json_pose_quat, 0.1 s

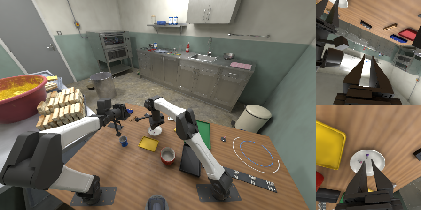R 440 30 882, 4 -8 -100, 96 28 1, 18. L 458 191 1000, 80 -44 -41, 39 90 -20, 19. Camera -74 -2 1508, 79 -2 -62, -2 -100 0
{"right": {"position": [0.440, 0.030, 0.882], "rotation": [0.040, 0.601, 0.798, -0.023], "gripper": 0.018}, "left": {"position": [0.458, 0.191, 1.000], "rotation": [0.507, 0.118, 0.833, -0.191], "gripper": 0.019}}

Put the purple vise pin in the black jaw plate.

{"right": {"position": [0.440, 0.030, 0.881], "gripper": 0.017}}
